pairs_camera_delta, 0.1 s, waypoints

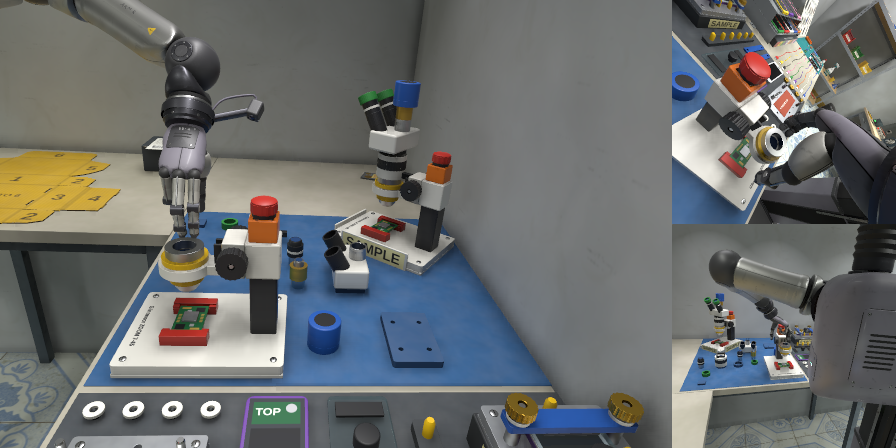R -184 -10 571, -8 90 42, 7 42 -90, 63, tips 12 1 105, 20 77 105, 6 76 105, -8 35 50. Base. Camera 413, 7 -91 -42

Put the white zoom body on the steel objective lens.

position x=+23 y=-41 z=+144 rotation rx=+0.5 ry=-7.7 rz=-3.4 grip=+9 thumb thumb_x=+0 thumb_y=-4 thumb_z=+0 index index_x=+0 index_y=+4 index_z=+0 middle middle_x=+0 middle_y=+4 middle_z=+0 ring ring_x=+0 ring_y=+0 ring_z=+5 | base forward=+0 left=+0 turn_left=+0.0
